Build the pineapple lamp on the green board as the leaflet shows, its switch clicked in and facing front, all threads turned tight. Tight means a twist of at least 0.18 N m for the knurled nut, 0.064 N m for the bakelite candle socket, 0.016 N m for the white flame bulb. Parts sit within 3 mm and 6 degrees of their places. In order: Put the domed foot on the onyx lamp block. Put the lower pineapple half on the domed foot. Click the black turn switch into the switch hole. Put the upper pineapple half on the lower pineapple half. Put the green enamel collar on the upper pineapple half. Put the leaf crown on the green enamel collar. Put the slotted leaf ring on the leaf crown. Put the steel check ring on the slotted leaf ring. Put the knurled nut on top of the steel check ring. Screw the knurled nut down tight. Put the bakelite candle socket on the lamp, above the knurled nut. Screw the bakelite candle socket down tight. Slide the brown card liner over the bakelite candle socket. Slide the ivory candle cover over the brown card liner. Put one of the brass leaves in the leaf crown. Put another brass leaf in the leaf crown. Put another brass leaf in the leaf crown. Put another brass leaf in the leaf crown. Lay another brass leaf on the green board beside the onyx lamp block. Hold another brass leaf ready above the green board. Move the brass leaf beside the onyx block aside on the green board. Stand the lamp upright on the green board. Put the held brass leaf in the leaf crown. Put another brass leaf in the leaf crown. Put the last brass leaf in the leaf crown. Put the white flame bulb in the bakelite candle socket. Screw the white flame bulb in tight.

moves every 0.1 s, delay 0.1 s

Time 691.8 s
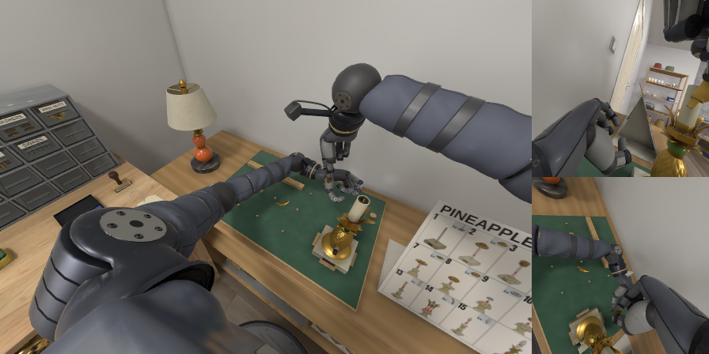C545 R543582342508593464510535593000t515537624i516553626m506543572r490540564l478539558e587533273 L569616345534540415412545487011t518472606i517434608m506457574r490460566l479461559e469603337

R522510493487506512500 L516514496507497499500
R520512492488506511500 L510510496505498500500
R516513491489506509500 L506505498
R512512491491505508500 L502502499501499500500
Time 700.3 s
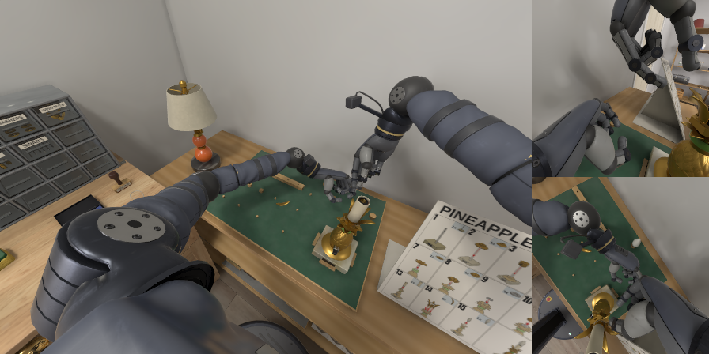C545 R562588340474572435513569571011t515528625i515565625m507543574r490540566l479539559e587543275 L566622350535566434406521472008t518470607i518436607m506457575r490460566l478461560e455595343

R504470504 L479498511503488514500
R503472503 L479499510503487514500
R503477503 L479500509503486513500
R502484502 L480501508503486512500
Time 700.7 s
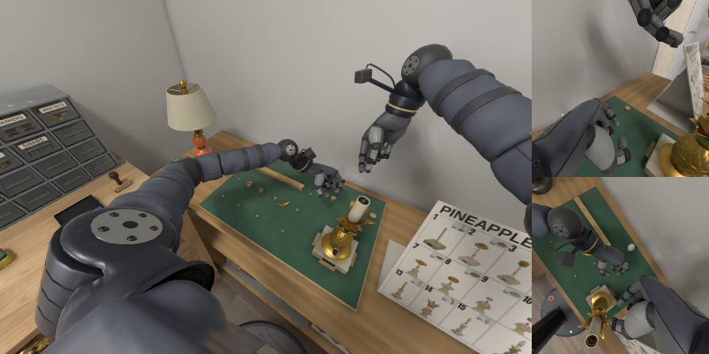C545 R564575342474572436513569571011t515528625i515565625m507543574r490540566l479539559e581537277 L557622355531576443410503456008t518470607i518436607m506457575r490460566l478461560e445586347

R501492501 L480502507504485511500
R500497500 L480503506504485510500
L480504505503484509500
L480505504503483509500
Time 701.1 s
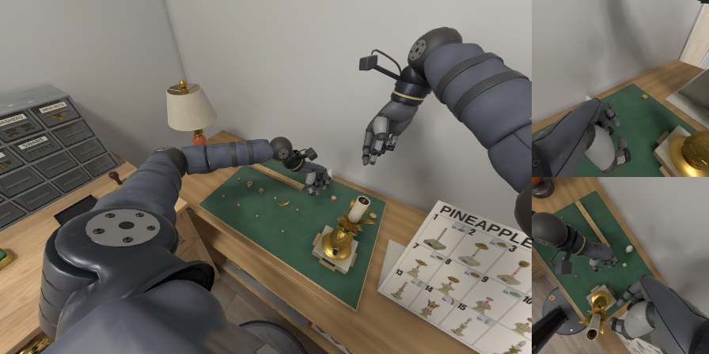C545 R564571342474572435513569571011t515528625i515565625m507543574r490540566l479539559e577534278 L548623359529584454423492437008t518470607i518436607m506457575r490460566l478461560e436579347

L481505503504483508500
L482506502505483507500
L483507501505483506500
L484506500505483506500
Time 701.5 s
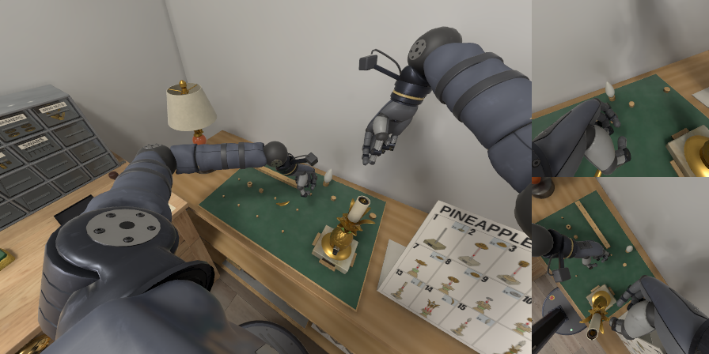C545 R564571342474572435513569571011t515528625i515565625m507543574r490540566l479539559e577534278 L539626361529590467442489419008t518470607i518436607m506457575r490460566l478461560e431577346

L484506501505482506500
L484505501505482506500
L484505500505483506500e501502500
L485505500505483506500e504503501
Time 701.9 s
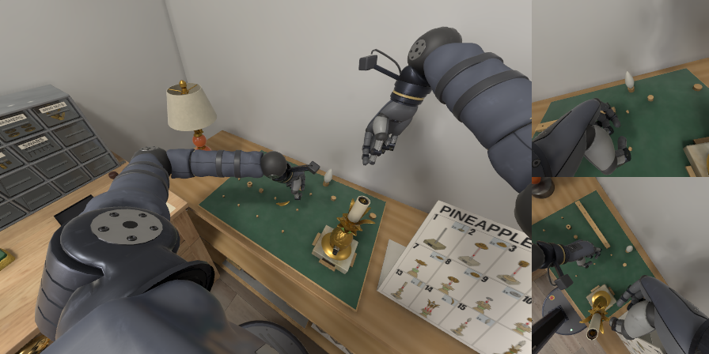C545 R564571342474572435513569571011t515528625i515565625m507543574r490540566l479539559e577534278 L532628362528594482467492406008t518470607i518436607m506457575r490460566l478461560e429578345

L485505501504482506500e507506501
L485506500504482506500e509507501
L486505500504483506500
L486505500504483507500
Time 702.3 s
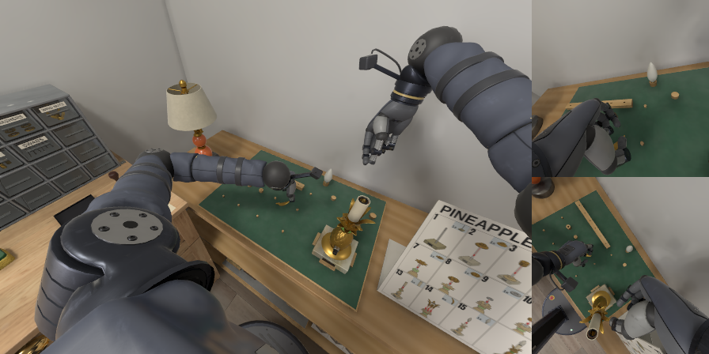C545 R564571342474572435513569571011t515528625i515565625m507543574r490540566l479539559e577534278 L525630363523597495494497400008t518470607i518436607m506457575r490460566l478461560e431580345

L486506501503483507500
L486506501503482507500
L486506501503483507500
L487506500503484507500
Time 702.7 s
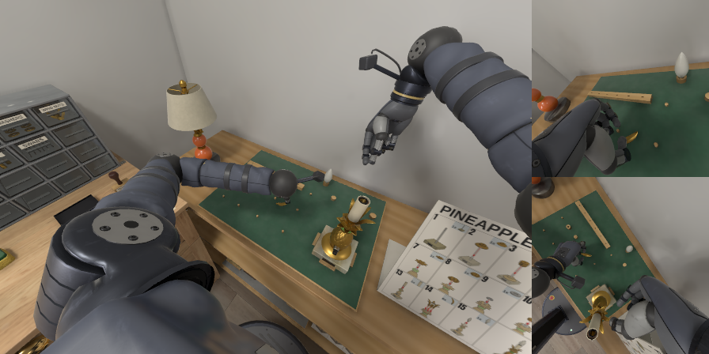C545 R564571342474572435513569571011t515528625i515565625m507543574r490540566l479539559e577534278 L518633364514599505520502402008t518470607i518436607m506457575r490460566l478461560e436584345

L489506501502485506500
L491507501501488505500
L493507501501492504500
L496506500501495503500
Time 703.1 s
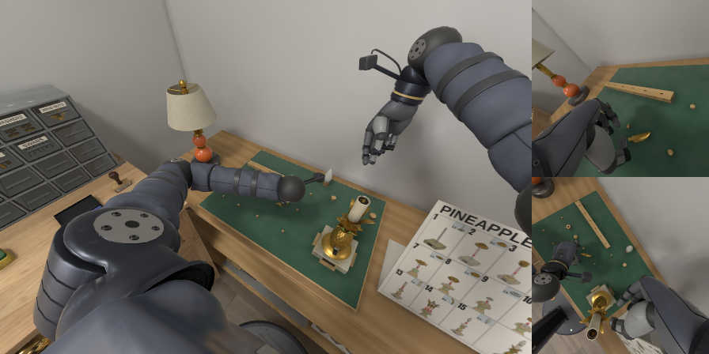C545 R564571342474572435513569571011t515528625i515565625m507543574r490540566l479539559e577534278 L513635364505599510539508408008t518470607i518436607m506457575r490460566l478461560e441588345

L498504500
L500502500500499500500
hold
hold
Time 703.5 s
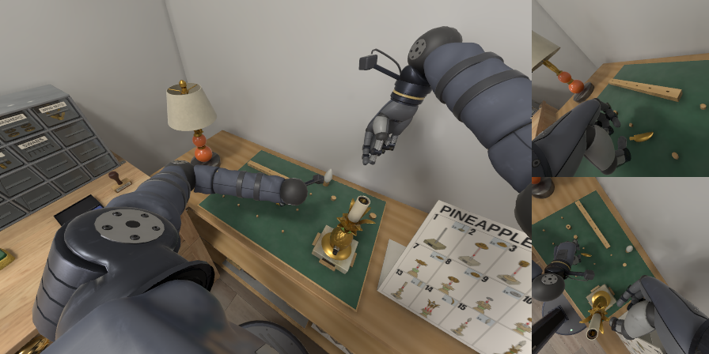C545 R564571342474572435513569571011t515528625i515565625m507543574r490540566l479539559e577534278 L512637365501599511544510411008t518470607i518436607m506457575r490460566l478461560e443589345

L500502500500502500500
L500505500500504500500
L500507500499505500500
L500508501499506500500
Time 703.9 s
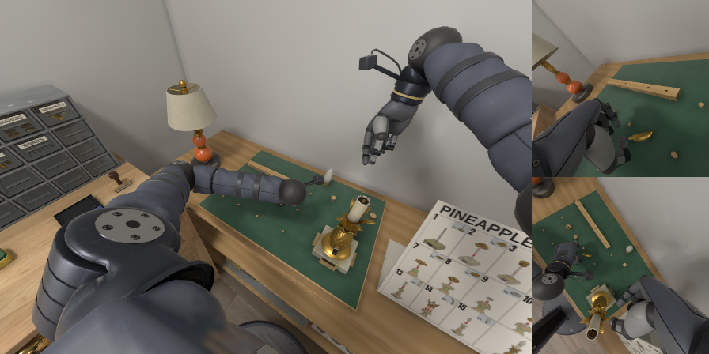C545 R564571342474572435513569571011t515528625i515565625m507543574r490540566l479539559e577534278 L512638365501599511542510410008t518470607i518436607m506457575r490460566l478461560e442589344

L500509501499507500500
L500509501499507500500e493495501
L500509501500506499500
L500510501500505499500
